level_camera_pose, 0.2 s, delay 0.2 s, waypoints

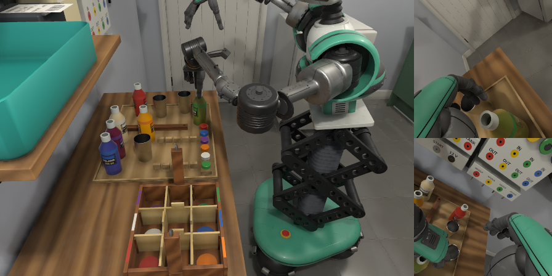R -10 270 1047, 0 100 0, -99 0 17, 96, tips 15 -12 123, 21 106 124, 4 106 125, -13 107 122, -28 104 102. L -32 490 990, 0 100 -1, 5 -1 -100, 64, tips 15 -8 124, 24 -86 125, 7 -88 125, -10 -40 66, -22 -40 59. Base. Camera 641, 0 58 81, 100 0 0
R497568512500600500401500517096t500500500i500500500m500500500r500500500l500500500 L492623497500600499505499400064t500500500i500500500m500500500r500500500l500500500 B500500500

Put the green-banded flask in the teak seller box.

L492632497500600500505500400056t500495500i500505500m500505500l501501500
